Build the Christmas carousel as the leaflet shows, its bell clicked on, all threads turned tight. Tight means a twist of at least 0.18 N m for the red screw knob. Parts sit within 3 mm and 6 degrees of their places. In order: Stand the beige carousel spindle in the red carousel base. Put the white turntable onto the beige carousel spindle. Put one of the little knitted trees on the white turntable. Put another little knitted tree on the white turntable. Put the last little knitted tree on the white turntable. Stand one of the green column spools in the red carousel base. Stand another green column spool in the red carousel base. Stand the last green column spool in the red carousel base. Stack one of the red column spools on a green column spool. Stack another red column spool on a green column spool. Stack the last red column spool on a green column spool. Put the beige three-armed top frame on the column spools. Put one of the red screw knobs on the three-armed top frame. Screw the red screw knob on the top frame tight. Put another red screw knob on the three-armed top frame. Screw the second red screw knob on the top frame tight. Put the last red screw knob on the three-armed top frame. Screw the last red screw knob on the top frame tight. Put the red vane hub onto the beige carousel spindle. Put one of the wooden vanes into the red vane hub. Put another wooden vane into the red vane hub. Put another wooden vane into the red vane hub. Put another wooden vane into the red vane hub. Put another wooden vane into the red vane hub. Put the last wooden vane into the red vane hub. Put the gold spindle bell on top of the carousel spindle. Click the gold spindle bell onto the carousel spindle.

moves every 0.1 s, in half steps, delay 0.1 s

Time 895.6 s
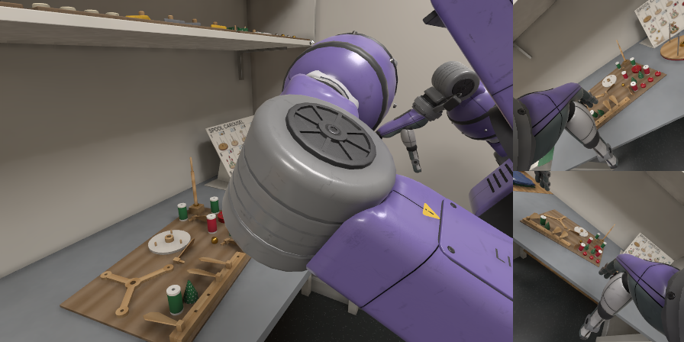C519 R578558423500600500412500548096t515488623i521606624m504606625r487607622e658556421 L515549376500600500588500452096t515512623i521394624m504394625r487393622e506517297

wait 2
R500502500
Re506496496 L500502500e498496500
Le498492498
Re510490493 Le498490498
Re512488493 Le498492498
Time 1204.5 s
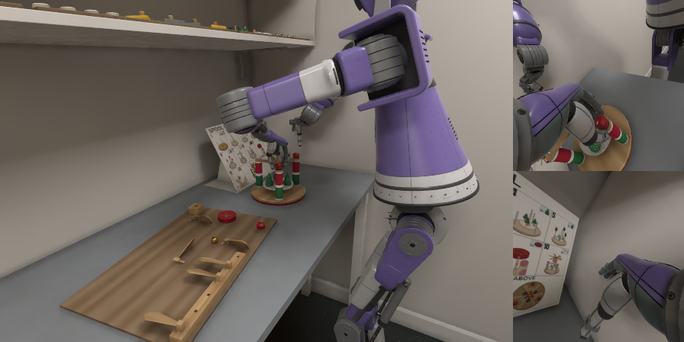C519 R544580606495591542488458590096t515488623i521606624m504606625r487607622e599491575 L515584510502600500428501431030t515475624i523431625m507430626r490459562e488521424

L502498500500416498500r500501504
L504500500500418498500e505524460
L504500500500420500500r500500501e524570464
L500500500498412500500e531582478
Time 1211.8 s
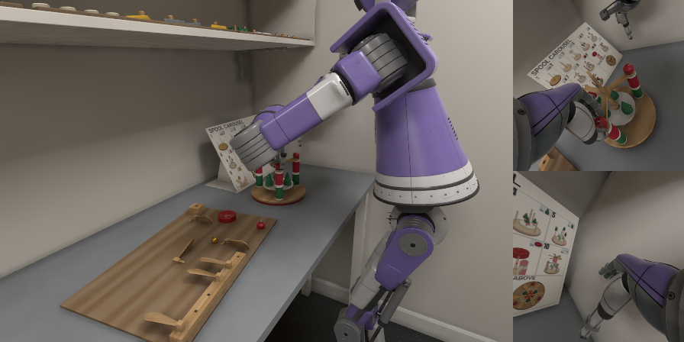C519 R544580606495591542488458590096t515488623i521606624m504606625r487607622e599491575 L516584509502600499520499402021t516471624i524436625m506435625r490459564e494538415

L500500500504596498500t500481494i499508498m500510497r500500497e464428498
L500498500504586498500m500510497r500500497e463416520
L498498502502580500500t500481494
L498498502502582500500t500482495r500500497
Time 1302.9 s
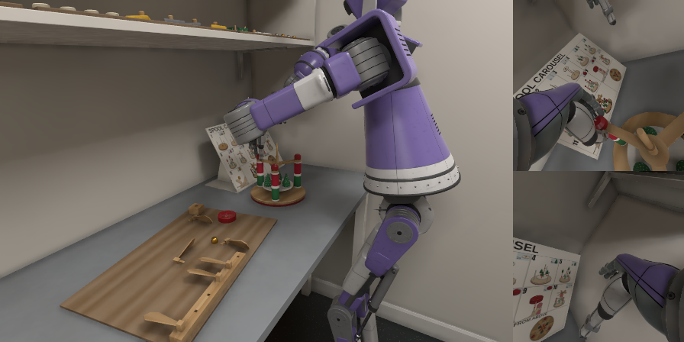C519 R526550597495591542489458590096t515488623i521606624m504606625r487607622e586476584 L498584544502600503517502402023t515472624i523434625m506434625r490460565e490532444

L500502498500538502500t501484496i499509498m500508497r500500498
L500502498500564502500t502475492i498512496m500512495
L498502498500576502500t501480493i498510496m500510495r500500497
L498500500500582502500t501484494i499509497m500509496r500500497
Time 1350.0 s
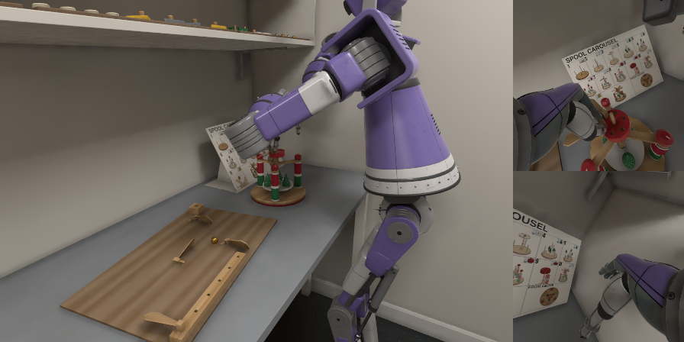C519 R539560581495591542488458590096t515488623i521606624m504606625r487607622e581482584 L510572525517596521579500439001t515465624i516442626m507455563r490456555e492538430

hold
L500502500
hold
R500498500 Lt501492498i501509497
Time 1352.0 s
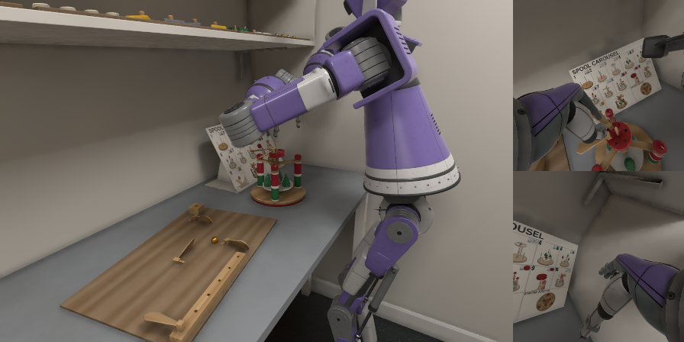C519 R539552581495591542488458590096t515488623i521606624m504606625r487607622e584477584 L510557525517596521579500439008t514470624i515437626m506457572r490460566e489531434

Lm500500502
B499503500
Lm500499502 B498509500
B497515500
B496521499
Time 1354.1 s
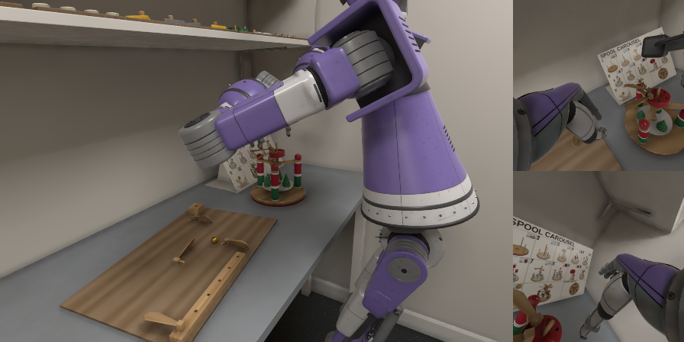C519 R525553542495591542488458590096t515488623i521606624m504606625r487607622e571477545 L495557486517596521579499439008t514470624i515437626m507456575r490460566e474531393

R545508541 L460492434494482498500
R554518563 L451504419490476499500
R561526574 L448514413488470497500t500501500
R565530574 L450518413488468497500e507480425
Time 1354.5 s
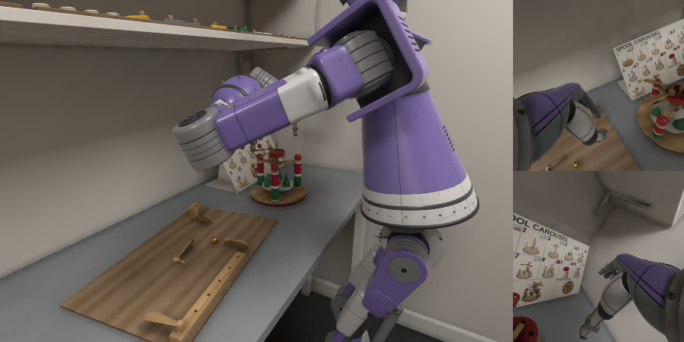C519 R535555553495591542488458590096t515488623i521606624m504606625r487607622e589479550 L486557470515597519588495452014t515473624i515433626m507456575r490460566e474528379

R568534568 L454522413486466497500e510478433
R572536560 L459520416486464497500
R575542551 L463522420486464497500
R579548541 L465524424486466497500
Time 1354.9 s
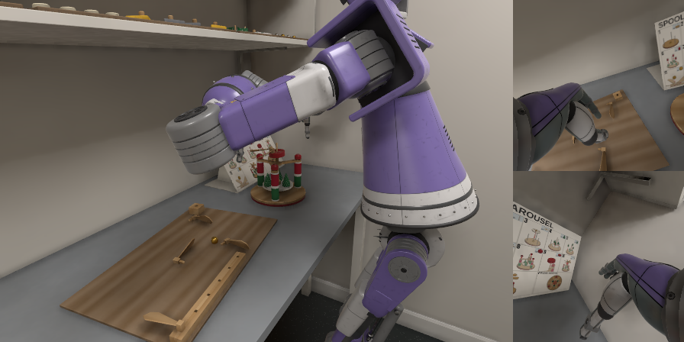C519 R551563567495591542488458590096t515488623i521606624m504606625r487607622e613486550 L476561451514598513597489478014t515473624i515433626m507456575r490460566e477524365

R576552527e585544483 L467522428486466497500
R569558516 L469524426486464497500
R548554505 L471524430488464497500
R532546498500502500500 L472524432488466497500
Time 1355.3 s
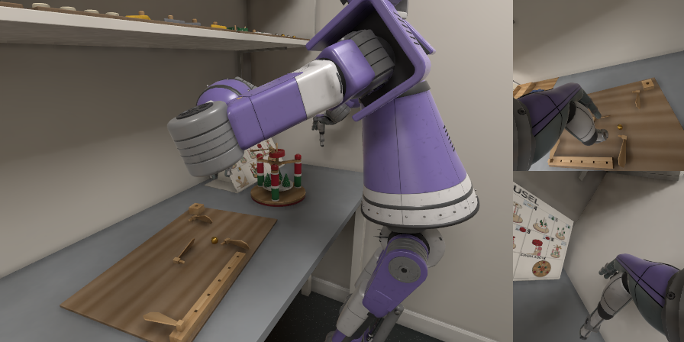C519 R566575573495591542488458590096t515488623i521606624m504606625r487607622e627495547 L469566434514599507599486505014t515473624i515433626m507456575r490460566e481522356

R518530497 L473526430486466497500
L475526429486466497500
L477526427486464497500
L477526429486464499500e511484477
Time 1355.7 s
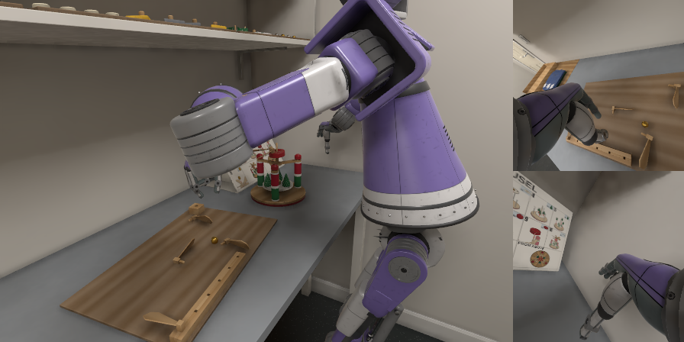C519 R569580572495591542489458590096t515488623i521606624m504606625r487607622e628498547 L464572419516599501593485533014t515473624i515433626m507456575r490460566e484520350

L479528427486466499500
L481530425486466497500
L483532425488466497500
L483532423488464497500
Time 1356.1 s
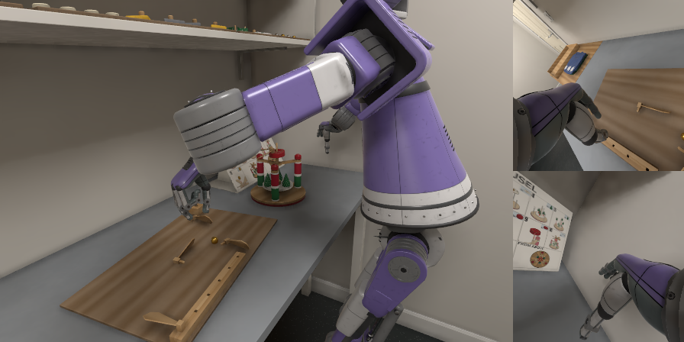C519 R569580572495591542489458590096t515488623i521606624m504606625r487607622e628498547 L460579402518598496581488558014t515473624i515433626m507456575r490460566e487517345

L485534421486464497500
L487540415486464497500
L488544411488466497500
L490546408488468497500
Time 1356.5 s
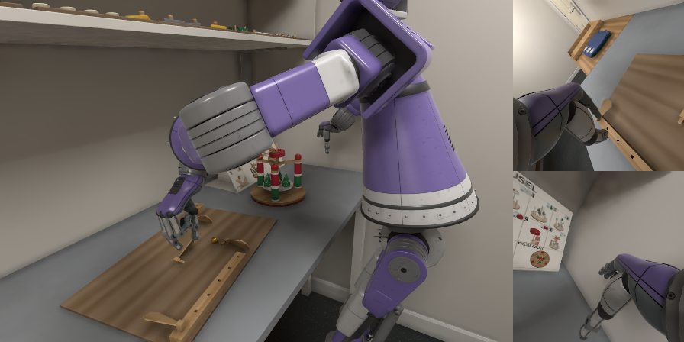C519 R569580572495591542489458590096t515488623i521606624m504606625r487607622e628498547 L457587384523597492562492578014t515473624i515433626m507456575r490460566e490515340

L494550408488470497500
L499552416490474499500
L502550434492480501500
L503544458494486500500
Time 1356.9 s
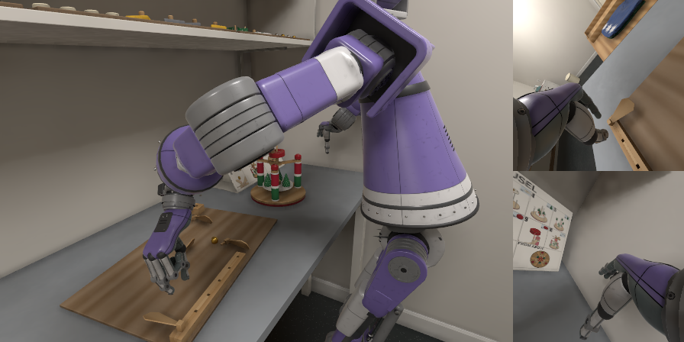C519 R569580572495591542489458590096t515488623i521606624m504606625r487607622e628498547 L456598364527596490543498590014t515473624i515433626m507456575r490460566e493515338

L501526480
L500508496498498500500
L500500500
hold
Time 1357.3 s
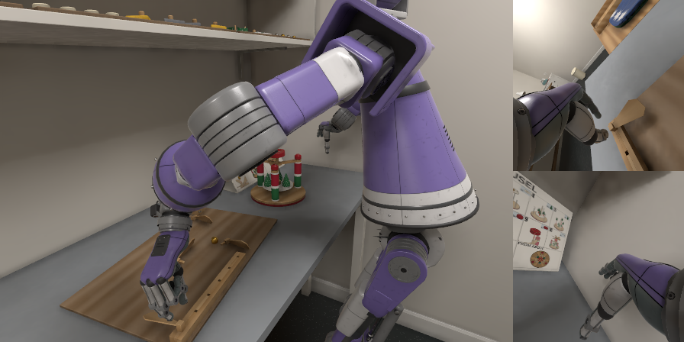C519 R569580572495591542489458590096t515488623i521606624m504606625r487607622e628498547 L457603360527595489539500592014t515473624i515433626m507456575r490460566e493517339

hold
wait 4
L500518500502498500500
L502536500
L502542500500498500500
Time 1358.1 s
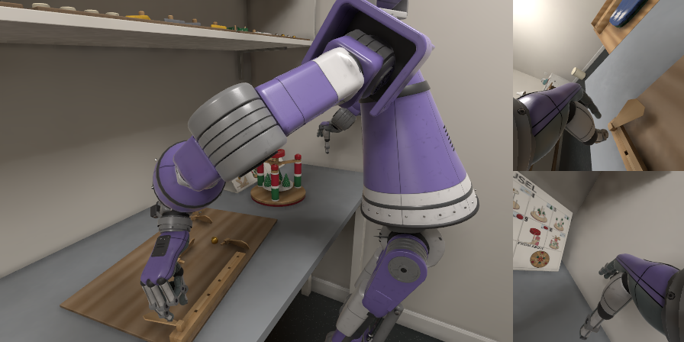C519 R569580572495591542489458590096t515488623i521606624m504606625r487607622e628498547 L457605360527596490538499593014t515473624i515433626m507456575r490460566e493519339

L500538500
L500524500
hold
hold
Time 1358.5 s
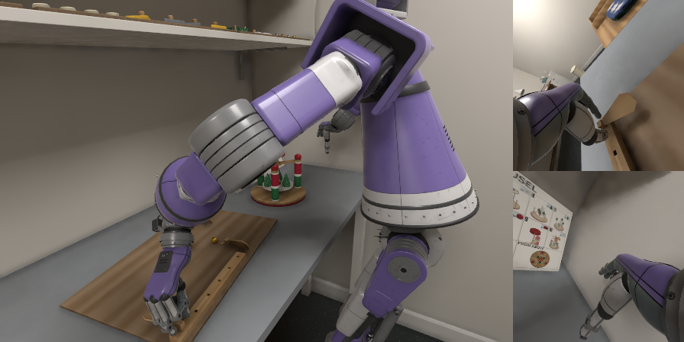C519 R569580572495591542489458590096t515488623i521606624m504606625r487607622e628498547 L457612360528596489537499593014t515473624i515433626m507456575r490460566e492522341

hold
hold
hold
L500500498
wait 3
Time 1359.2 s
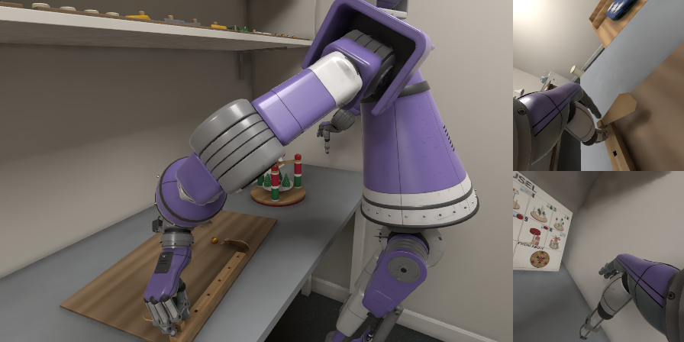C519 R569580572495591542489458590096t515488623i521606624m504606625r487607622e628498547 L457612360527596490537499593014t515473624i515433626m507456575r490460566e492522341

Lt500495500i500506500
hold
Lt500495500i500507500
Lt500496500i501507500
Lt500496500i501506500
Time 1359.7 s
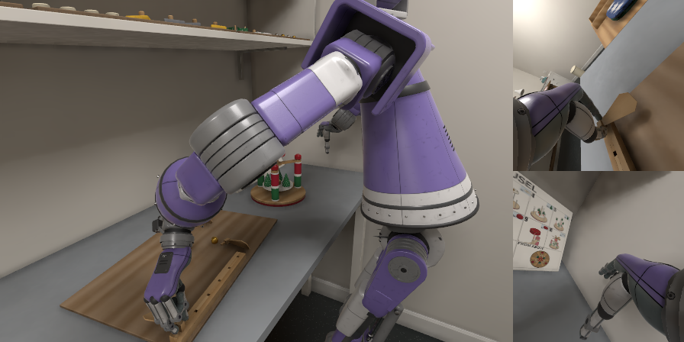C519 R569580572495591542489458590096t515488623i521606624m504606625r487607622e628498547 L457612360527596490537499593004t515468624i516441626m507456575r490460566e492522341

Lt500496500i501507499
Lt500499500i501504499
Lt500494498i501508497m500500498r500500499
Lt501490496i502512495m500500497r500500497
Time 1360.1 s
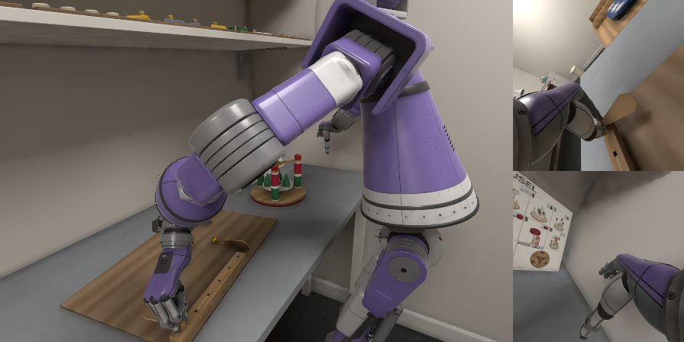C519 R569580572495591542489458590096t515488623i521606624m504606625r487607622e628498547 L457612360527596489537500593002t515467625i516443626m507456574r490460566e492522341

Lt501489496i502513495m500500497
L500492500m500500497r500500497
L500476502i502512496m500500497r500500497
R500500500 L500466502m500500497
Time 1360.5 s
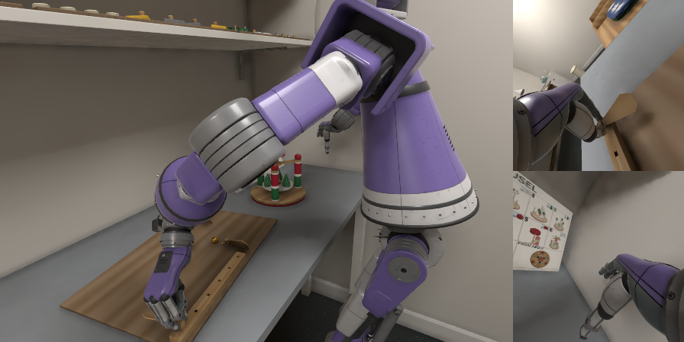C519 R569580572495591542489458590096t515488623i521606624m504606625r487607622e628498547 L457609360527596490537499593001t516466624i516444626m507456570r490460562e492520340

L500462500m500500497r500500497
L503462510500504500500
L510462525500510500500m500500497r500499497
L519462549500518500500
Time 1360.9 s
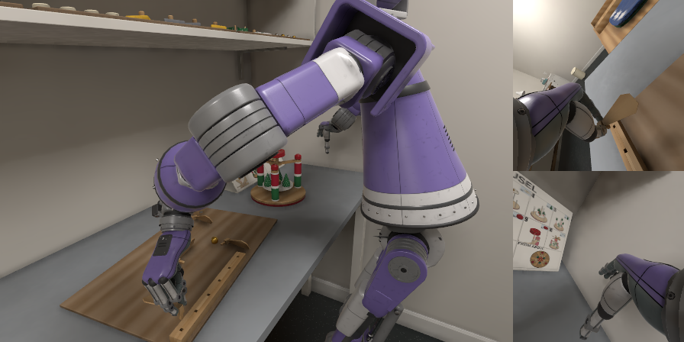C519 R569580572495591542489458590096t515488623i521606624m504606625r487607622e628498547 L458601363527596489541499591001t515466624i517444626m507456567r490459559e493517338

L529460572502526498500m500500497r500499498e491500509
L533462584502532498500e485508517
L536466590502536500500m500499498r500499499e483518523
L536470588502536500500e482526529
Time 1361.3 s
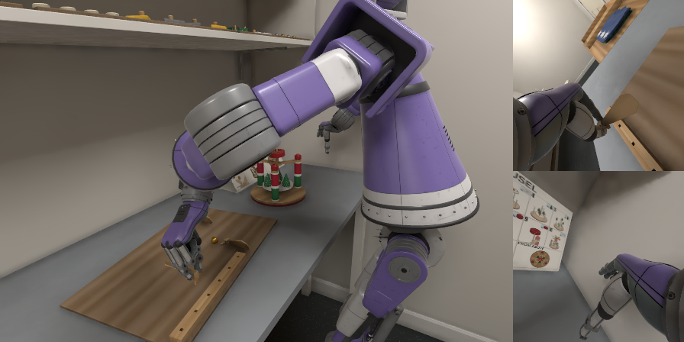C519 R569580572495591542489458590096t515488623i521606624m504606625r487607622e628498547 L464593380523596484561499579002t515466624i517444626m507456564r490458557e490518341

L533474584502538498500e480526533
L531478578502538498500
L529478574502536500500e478522539
L529480574502538500500e469506546
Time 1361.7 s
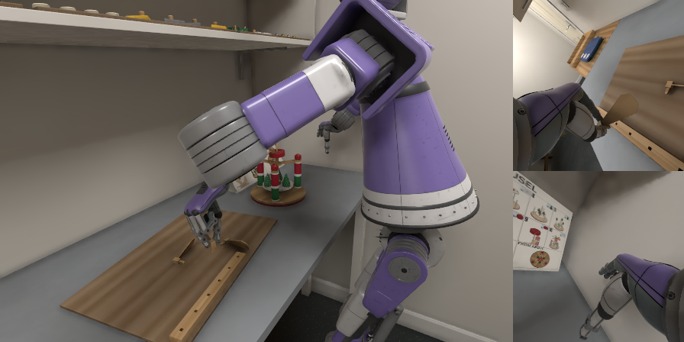C519 R569580572495591542489458590096t515488623i521606624m504606625r487607622e628498547 L471587398518596479581497559002t515466624i517444626m507455563r490458556e486524349

L529482570502538500500e463490550
L528480568502536500500e463484554
L526482564502536498500e467486554
L526484564502538498500e471490554
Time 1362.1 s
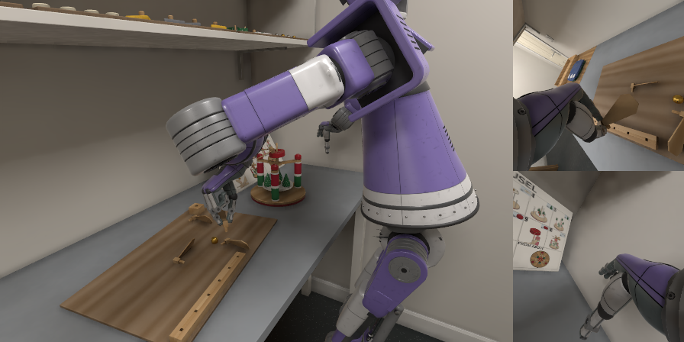C519 R569580572495591542489458590096t515488623i521606624m504606625r487607622e628498547 L477583413512596476594497533002t515466624i517444626m507455563r490458556e478521361

L528484562502538498500e475494554
L526482562502536500500e477490554
L526484562502538500500e478480560
L524484563502538500500e476468562
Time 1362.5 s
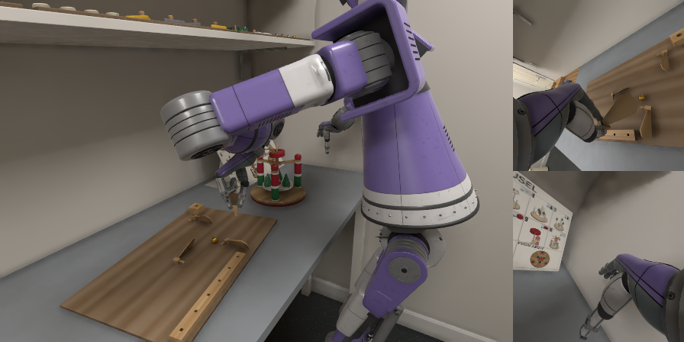C519 R569580572495591542489458590096t515488623i521606624m504606625r487607622e628498547 L482579427504597475600497505002t515466624i517444626m507455563r490458556e472519374

L524486561502536498500t502489497i501511496m500500499r500499499e478462564
L526486558502536498500e482458563
L526486558504538500500e486458561
L524486561504538500500e491470555
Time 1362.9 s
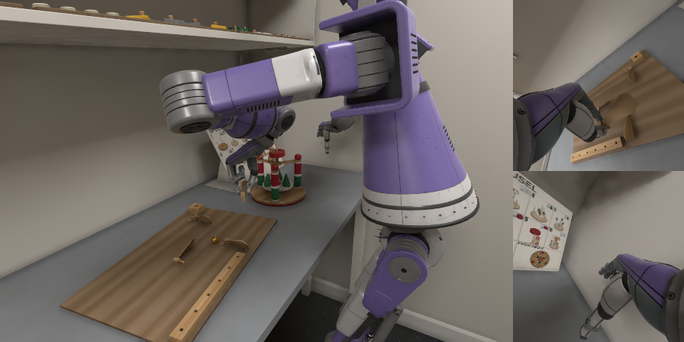C519 R569580572495591542489458590096t515488623i521606624m504606625r487607622e628498547 L487576440497597476597497476002t516466624i516444626m507455563r490457556e468510388

L524486559502536498500e497484546
L526484560502538500500e501486542
L526486558502538500500e503486540
L524488559502536500500e502486538
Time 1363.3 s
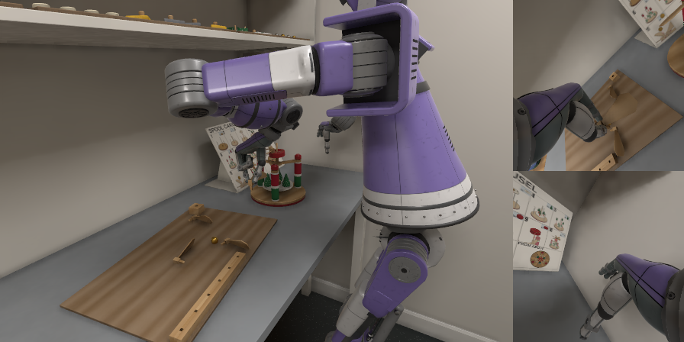C519 R569580572495591542489458590096t515488623i521606624m504606625r487607622e628498547 L493573453491597478586497449002t516466624i516444626m507455563r490457556e468506398

L524488561502536498500e502488536
L524486563504538500500e502486534
L526486562504538500500e504486532
L526486562502538500500e504496530
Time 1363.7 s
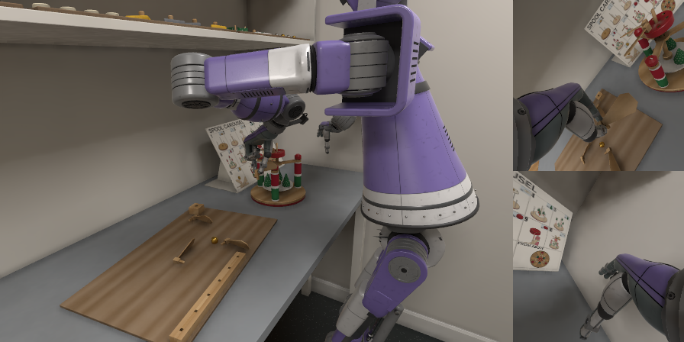C519 R569580572495591542489458590096t515488623i521606624m504606625r487607622e628498547 L498570467486597483569498427002t516466624i516444626m507455563r490457556e468503406

L526486564502538500500
L526490562504538498500
L526486564504536498500
L528488568502538500500
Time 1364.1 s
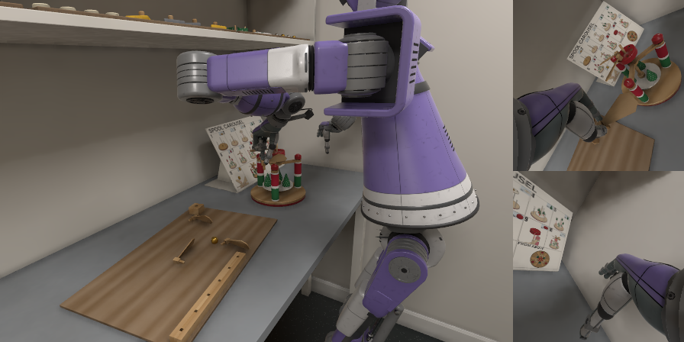C519 R569580572495591542489458590096t515488623i521606624m504606625r487607622e629498547 L503567482482598489545498411002t516466624i516444626m507455563r490457556e470502413

L529488570502538500500
L529488574504538500500e512486537
L529488574504536500500e515484539
L531488578502536498500e519488545
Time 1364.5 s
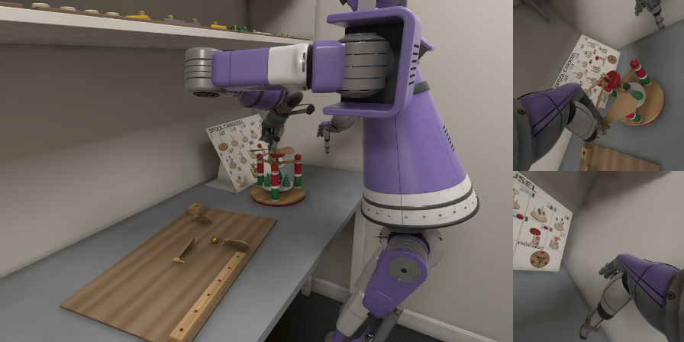C519 R569580572495591542489458590096t515488623i521606624m504606625r487607622e629498547 L509565498479598496518500402002t516466624i516444626m507455563r490457556e473499422

L534490586502538498500e523492549
L536492592504536500500e528496554
L536494592504534500500e534498558
L533504582502528500500e534504554
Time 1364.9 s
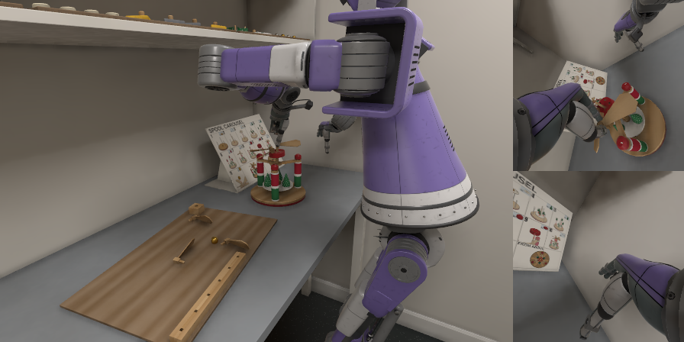C519 R569580572495591542489458590096t515488623i521606624m504606625r487607622e628498547 L517563518480598503490501401002t516466624i516444626m507455563r490457556e479498435

L524512565502520500500
L515516541502514498500
L505508518
hold
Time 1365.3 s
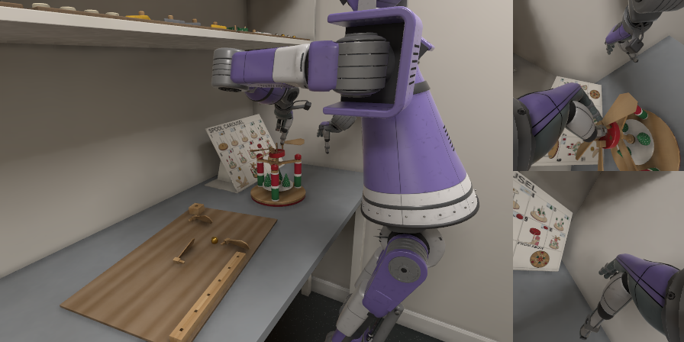C519 R569580572495591542489458590096t515488623i521606624m504606625r487607622e629498547 L521565528481598505479501402002t516466624i516444626m507455563r490457556e484500442

hold
hold
L498504502502500496500
L496508504502500494500
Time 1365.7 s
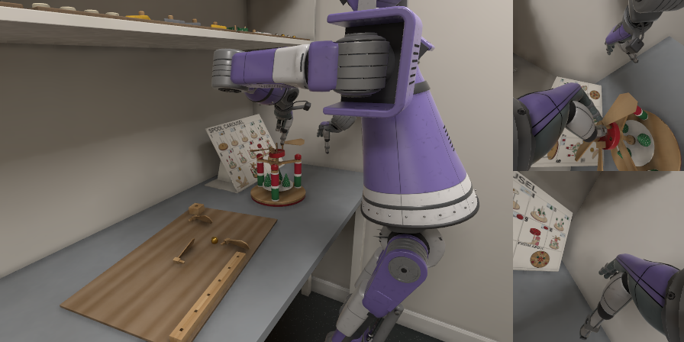C519 R569580572495591542489458590096t515488623i521606624m504606625r487607622e629498547 L521566528482598506479502402002t516466624i516444626m507455563r490457556e483501441

L496508504502500496500
L498506502
L500508500
L500508500
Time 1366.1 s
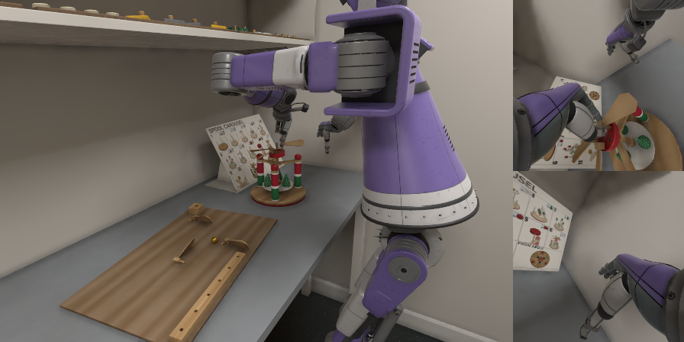C519 R569580572495591542489458590096t515488623i521606624m504606625r487607622e629498547 L520567529483598507479503402002t516466624i516444626m507455563r490457556e483502441

L500506500
hold
hold
hold
L500504500
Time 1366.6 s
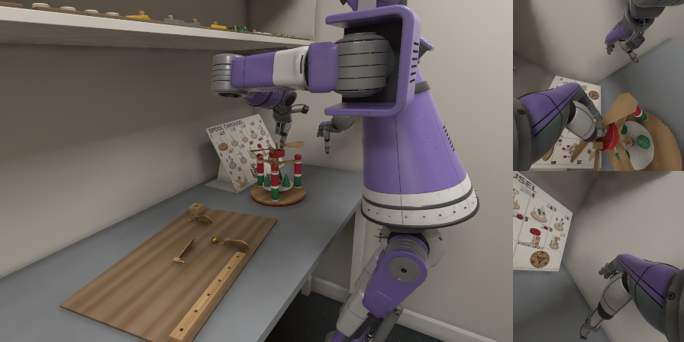C519 R569580572495591542489458590096t515488623i521606624m504606625r487607622e629498547 L521568529484598507479503402002t516466624i516444626m507455563r490457556e483503441

L500510500498500498500
L500514500498496498500
L500512500500494500500
L500508500500496500500
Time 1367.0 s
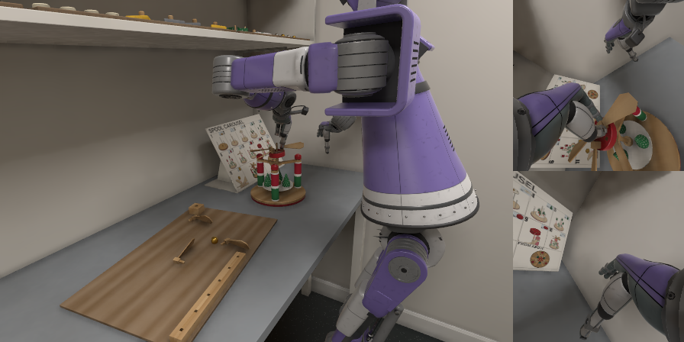C519 R569580572495591542489458590096t515488623i521606624m504606625r487607622e629498547 L520570529484599506481503402002t516466624i516444626m507455563r490457556e483505441

hold
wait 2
Lt501494498i501506498
Lt499500500i500501500
Lt500501500i500499500
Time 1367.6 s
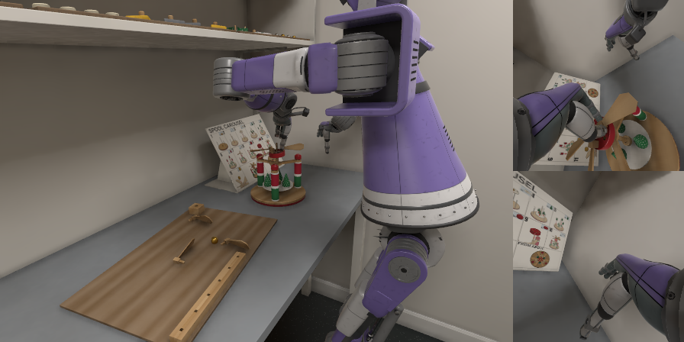C519 R569580572495591542489458590096t515488623i521606624m504606625r487607622e629498547 L520571529484599506482503402002t516466624i516444626m507455563r490457556e484505441

Lt500502500i500498500
Li500498500
Lt500502500i499497500
Lt500503500
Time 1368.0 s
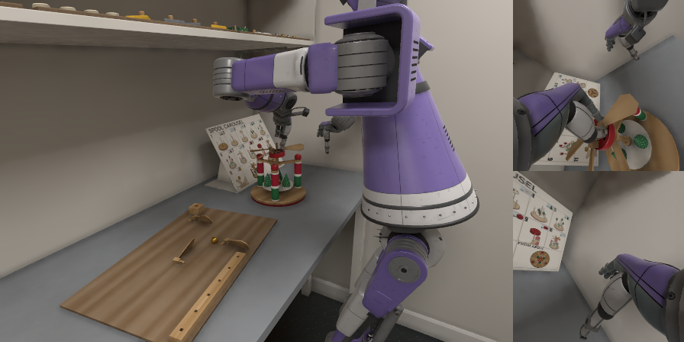C519 R569580572495591542489458590096t515488623i521606624m504606625r487607622e629498547 L520571529484599506482503402006t515469624i516442626m507455562r490457556e484505441

Lt500501500i499496499m500501505r500502504
Lt500499500m500501504r500503506
Lm500501508r500503507
L500490500i500499500m500500504r500501506
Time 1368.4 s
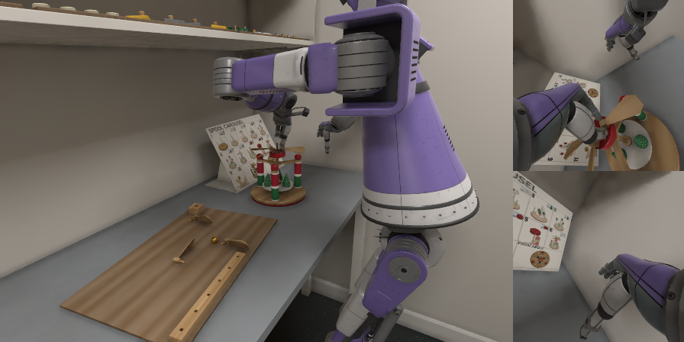C519 R569580572495591542489458590096t515488623i521606624m504606625r487607622e629498547 L520571529484599506482503402008t515470624i515438625m507456567r490459560e484505441

L500470500m499499504r500500504
L502466500m499500502r500500503
L500482500m500500502
Lm500500502
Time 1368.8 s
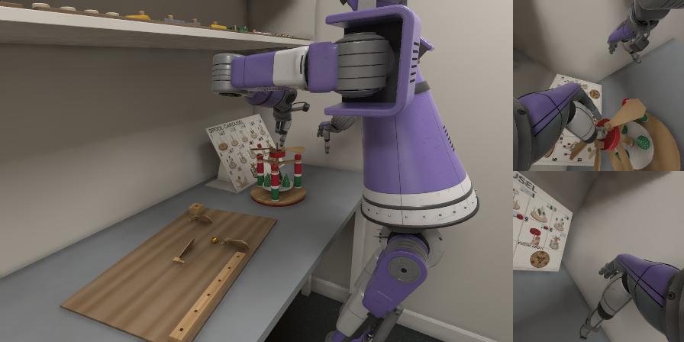C519 R569580572495591542489458590096t515488623i521606624m504606625r487607622e629498547 L521566529484599506482503402008t515469624i515437625m506456571r490460566e483502441

Lm500500502
L500500500
Lt500502501i500498501m500500502
Lt499510502i500488502m499500511
Lt499525502i502475502m498486535
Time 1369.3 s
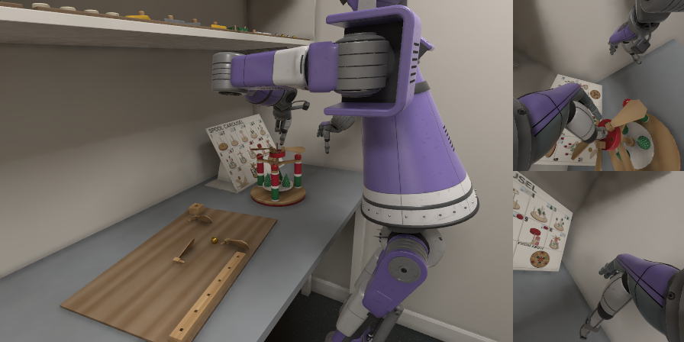C519 R569580572495591542489458590096t515488623i521606624m504606625r487607622e629498547 L521566529484599506482503402013t515472625i515433626m506457577r490460566e483502441

Lt500535499i505466499m498464546
Lt501532497i505473498m499443537
Lt501520496i506483497m502457516
Lt500509498i504492498m502475502
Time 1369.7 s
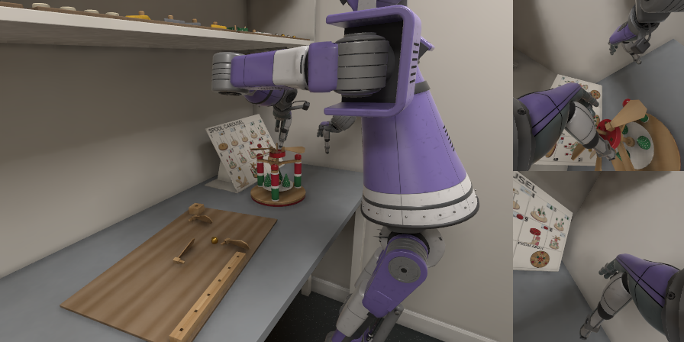C519 R569580572495591542489458590096t515488623i521606624m504606625r487607622e629498547 L521566529484599506482503402093t515509624i521398625m505406626r490460566e483502441

Lm502488500
hold
hold
Ri499500500m500495500r500499500
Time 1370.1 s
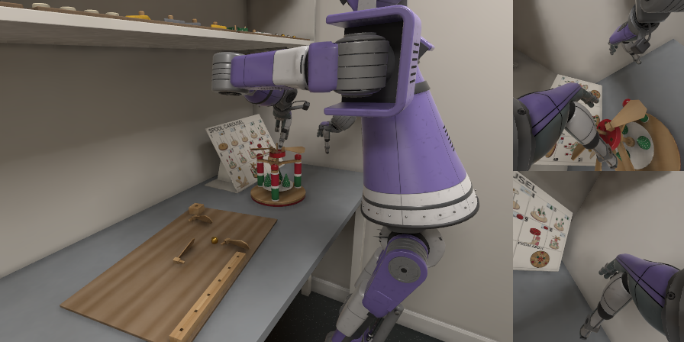C519 R569580572495591542489458590096t515488623i521606624m504606625r487607622e629498547 L521566529484599506482503402096t515512623i524394624m507394626r490460566e483502441

Ri497500500m500471496r500482501
Ri495500500m501447477r501452490
Rm502448460r502438461
Ri497500500m502469456r502457449
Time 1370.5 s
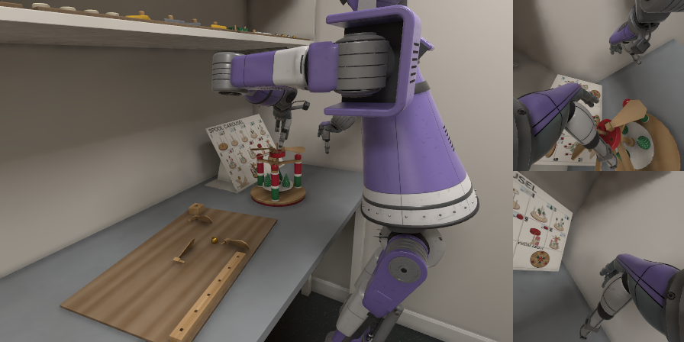C519 R569580572495591542489458590076t515488623i517604624m505554603r488557609e629498547 L521566529484599506482503402096t515512623i524394624m507394626r490460566e483502441

Rr502483462
Rm500499489r501498481
Rm500500496r500500492
L500498500t500498501i500502501m500502500
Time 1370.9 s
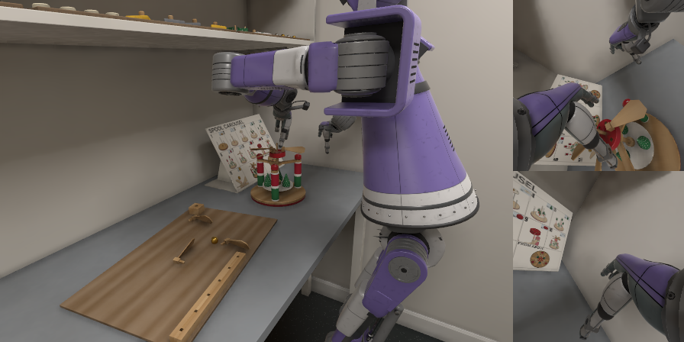C519 R569580572495591542489458590072t515488623i515605624m506544575r490540568e629498547 L521566529484599506482503402096t515512623i524394624m507394626r490460566e483502441

Rm500499499 L494482494502500500500t500493501i500508501m500508499e494482492
L483464485504502502500t500489501i500511501m500512499
L462470464506504502500t500486501i500512500m500511500
L440484446508506503500i500511500m500512501
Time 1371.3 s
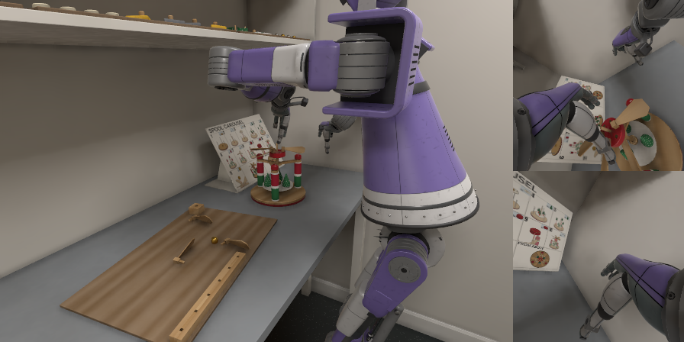C519 R569580572495591542489458590072t515488623i515605624m506543574r490541566e629498547 L516560525483598509481505402081t515502626i523406625m507405625r490460566e479498435

L428502436510506503500i500512500m500513500
L426518435512508503500t500497498i500512500m500512500e458512405
L428532432512508503500t500492499i500512500m500512500e466520400
L430536434512508505500t500489500i500512500m500512500e474526401
